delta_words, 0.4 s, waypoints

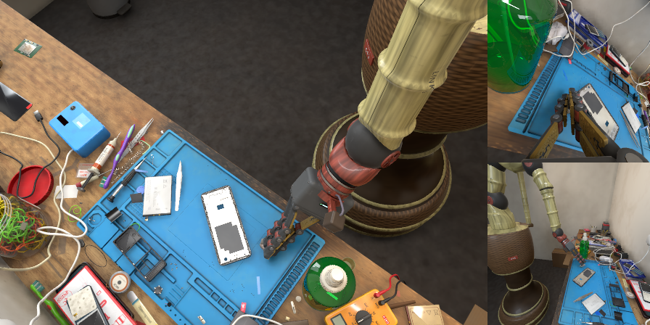R -12 684 145, -59 69 -42, -81 -52 28, 2. Camera 1475, -9 90 43, 99 10 0

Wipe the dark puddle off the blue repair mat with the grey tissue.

R right 6 tipaway 0 open 3
